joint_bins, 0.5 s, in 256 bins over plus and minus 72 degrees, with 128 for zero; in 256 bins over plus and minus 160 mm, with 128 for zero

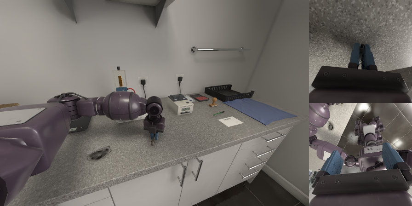R joints 159 38 -86 76 -37 104 -103, 452 85 532, 0 0 -100, 0 -100 0, 94. L joints 71 66 -57 113 79 -88 -105, 594 227 21, 3 0 -100, 23 -97 1, 10. Torso joints 184. Camera 230 42 411, 79 41 -45, 46 -89 0

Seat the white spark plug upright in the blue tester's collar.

128 128 128 128 128 128 128 255 133 140 131 147 98 124 153 0 128
